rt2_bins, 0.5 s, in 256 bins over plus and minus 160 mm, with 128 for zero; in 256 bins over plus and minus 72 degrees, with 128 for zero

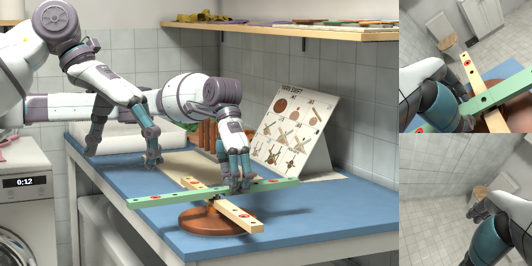R 640 -609 291, 0 0 -100, 87 -49 0, 119, tips 21 -14 152, 30 130 154, 6 130 155. L 855 -145 102, -2 -2 -100, -38 92 -1, 26, tips 21 -34 153, 29 -80 155, 5 -81 153. Camera 795 -1773 547, -1 98 -19, 100 1 -1

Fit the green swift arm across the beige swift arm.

0 128 128 128 128 128 128 0 128 128 128 128 128 128 128 128 128 128 128 119 128 128 128 232 128 128 128 128 128 128 128 128 128
